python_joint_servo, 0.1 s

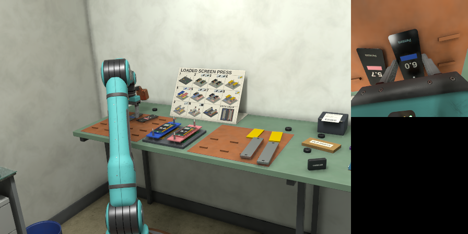R joints -16 24 86 0 71 35, 845 225 19, 0 0 -100, 32 95 0, 63. Base. Camera -1101 -532 683, 92 23 -32, 22 -97 -7
arm.servo_j([-0.280, 0.411, 1.494, -0.003, 1.231, 0.609])
arm.gripper.move(0.063)
base.move(0.000, 0.000, 0.000)

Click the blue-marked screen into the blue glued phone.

arm.servo_j([-0.278, 0.401, 1.493, -0.003, 1.242, 0.606])
arm.gripper.move(0.060)
